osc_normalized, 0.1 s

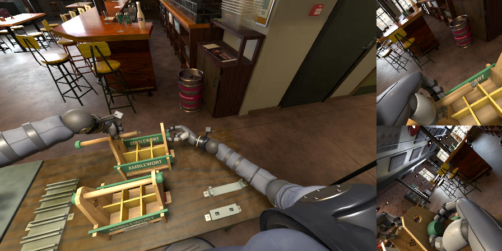R 579 -106 193, 13 99 0, 99 -13 0, 28, tips 15 25 124, 23 68 125, 7 67 125, -10 43 56, -22 42 51. L 608 107 250, -1 -11 -99, -99 14 0, 13, tips 15 -32 124, 24 -59 125, 6 -60 125, -10 -40 59, -21 -39 54. Base. Camera 126 -30 721, 65 -26 -72, -37 -93 0

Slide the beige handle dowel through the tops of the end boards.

[0.000, 0.000, 0.000, 0.000, 0.000, 0.000, 0.73, 0.000, 0.000, 0.000, 0.000, 0.000, 0.000, 0.000, 0.000, 0.000, 0.000, 0.000, 0.000, 0.000, 0.000, 0.000, -0.002, 0.002, 0.003, 0.000, 0.000, 0.000, 1.00, 0.000, 0.000, 0.000, 0.000, 0.000, 0.000, 0.000, 0.000, 0.000, 0.000, 0.000, 0.000, 0.000, 0.000, 0.000, 0.000, 0.000, 0.000]
